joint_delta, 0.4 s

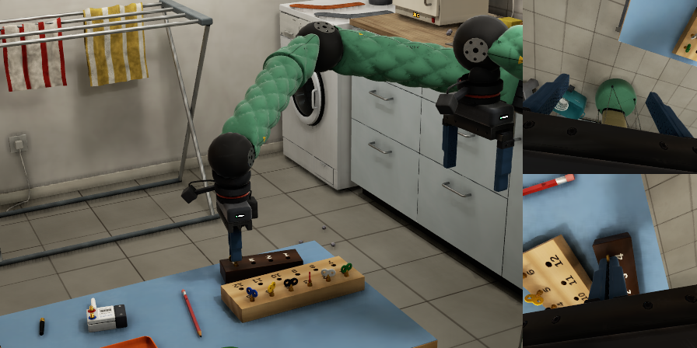R joints 107 28 -115 75 -71 77 -124, 947 -160 917, 0 0 -100, -24 -97 0, 2. L joints 124 49 -101 105 114 -98 56, 709 243 1174, 0 0 -100, 0 -100 0, 110. Torso joints 545. Camera 1624 1231 1698, -44 -82 -37, -88 48 -3

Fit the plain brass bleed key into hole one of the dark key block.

R505501503500502507500498
